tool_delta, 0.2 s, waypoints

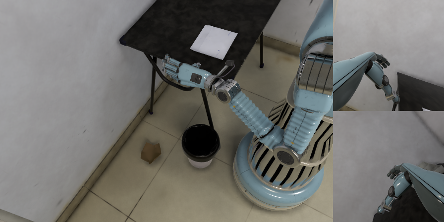R 223 738 1134, -88 11 -47, -48 -28 83, 108, tips 16 23 126, 25 155 127, 7 155 127, -11 156 122, -28 156 103. L -14 850 765, -5 50 87, 95 28 -10, 108, tips 16 -23 126, 25 -155 127, 7 -155 127, -11 -156 122, -28 -156 103. Camera 1728, -8 84 53, 100 9 0

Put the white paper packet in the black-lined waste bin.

R500500500 L519534532491485494500
